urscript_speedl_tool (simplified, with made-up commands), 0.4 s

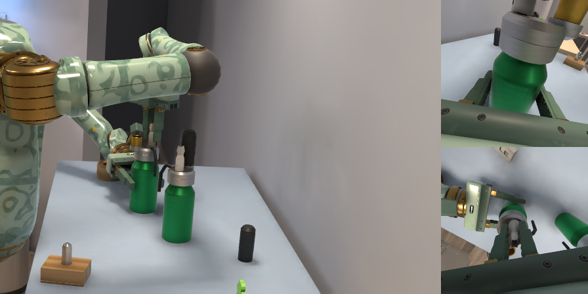R -125 413 1657, 1 100 0, 85 -1 -52, 17. L -132 527 1643, 48 19 -85, -87 0 -49, 66. Base. Camera 1457, 2 25 97, 100 -9 0

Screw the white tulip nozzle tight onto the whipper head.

right: speedl(in_tool([0.001, -0.002, 0.001, 0.00, -0.01, 2.13]), a=5)
right: rq_move(227)
left: speedl(in_tool([0.000, -0.002, 0.001, 0.18, 0.00, -0.04]), a=5)
left: rq_move(128)
set_base([0.000, 0.000, 0.000])
